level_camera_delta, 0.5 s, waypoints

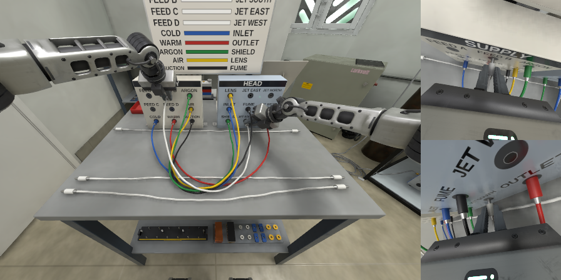R 173 353 539, -48 67 57, 81 59 0, 13. L -171 228 536, -1 82 57, 100 0 1, 13. Base. Head 0 40. Camera 404, 0 64 76, 100 0 0

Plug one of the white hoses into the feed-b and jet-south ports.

R500500521501500500487 L500500521501500500487 B499500500
